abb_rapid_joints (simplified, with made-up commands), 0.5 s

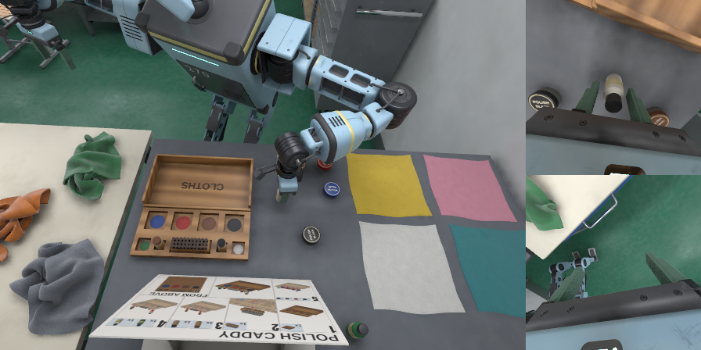R joints -57 83 110 125 103 -109 30, 323 -468 204, 0 0 -100, 0 -100 0, 110. L joints 103 90 -81 133 84 -84 -17, 345 399 50, 1 1 -100, -87 -50 -1, 49. Torso joints 365. Base. Camera 752 496 770, -50 -21 -84, -45 89 4
T_ROB_R: MoveAbsJ [-56.6,83.0,109.8,124.6,103.2,-109.0,29.8], v10, fine, tool0;
T_ROB_R: g_MoveTo 110.0;
T_ROB_L: MoveAbsJ [103.0,90.2,-80.9,133.1,83.9,-84.2,-16.7], v10, fine, tool0;
T_ROB_L: g_MoveTo 48.7;
Set_torso [364.9];
Set_base [0.0,0.0,0.0];

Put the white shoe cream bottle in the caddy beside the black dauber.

T_ROB_L: MoveAbsJ [102.9,90.2,-81.0,133.1,83.8,-84.0,-16.7], v10, fine, tool0;
T_ROB_L: g_MoveTo 45.3;
